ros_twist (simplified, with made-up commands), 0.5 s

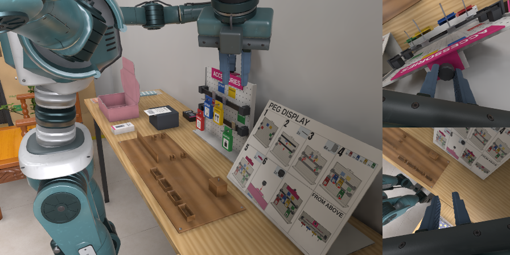R 307 -354 440, 25 33 -91, 79 -61 -1, 22. L 620 212 322, -1 -1 -100, 56 83 -1, 27. Base. Camera 31 -830 574, 34 85 -39, 93 -37 0

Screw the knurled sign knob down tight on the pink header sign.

right_twist: {linear: {x: 0.000, y: 0.000, z: 0.000}, angular: {x: 0.00, y: 0.00, z: 0.00}}
right_gripper: {position: 0.022}
left_twist: {linear: {x: 0.000, y: 0.000, z: 0.000}, angular: {x: -0.03, y: -0.02, z: -2.13}}
left_gripper: {position: 0.000}
cmd_vel: {linear: {x: 0.000, y: 0.000}, angular: {z: 0.000}}
